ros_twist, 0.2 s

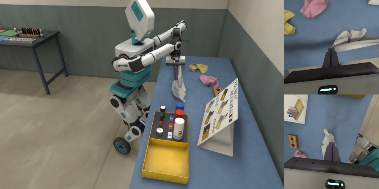R 446 -83 185, 7 11 -99, -93 -36 -11, 2. L 362 139 186, 11 2 -99, 36 -93 2, 2. Base. Camera 886 -1249 888, -44 70 -57, 85 53 -1

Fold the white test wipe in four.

right_twist: {linear: {x: 0.086, y: 0.012, z: 0.113}, angular: {x: 0.07, y: -0.13, z: 0.01}}
right_gripper: {position: 0.004}
left_twist: {linear: {x: 0.077, y: 0.027, z: 0.110}, angular: {x: 0.05, y: -0.12, z: -0.01}}
left_gripper: {position: 0.004}
cmd_vel: {linear: {x: 0.000, y: 0.000}, angular: {z: 0.00}}
